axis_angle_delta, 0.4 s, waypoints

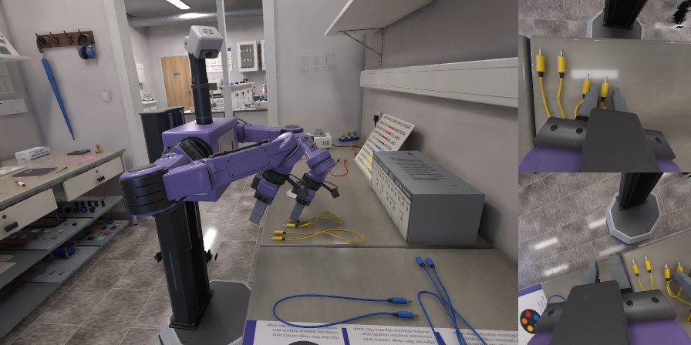R 292 -304 124, -42 4 -91, 9 100 0, 25. L 384 -109 31, -42 4 -91, 9 100 0, 27. Base. Camera 451 -1011 486, -19 93 -31, 98 18 -6

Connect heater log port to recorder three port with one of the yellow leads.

right position: 0.0 0.0 0.0
left position: 0.0 0.0 -1.5; rotation: -0.16 -0.95 -0.25 0.1
